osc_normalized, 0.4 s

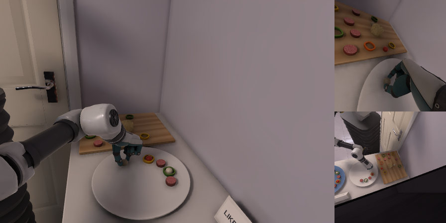R 334 -359 26, 0 0 -100, 100 0 0, 9, tips 16 29 124, 16 62 126, 7 44 66, -10 42 59, -22 40 54. Base. Camera -52 -700 432, 82 43 -39, 50 -86 11

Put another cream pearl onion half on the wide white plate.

[0.002, 0.001, -0.006, 0.000, 0.000, 0.000, 0.61, -0.003, -0.066, 0.007, -0.001, 0.076, 0.001, 0.000, 0.000, 0.013, 0.001, 0.003, 0.008, 0.000, 0.000, 0.000, 0.000, 0.000, 0.000]
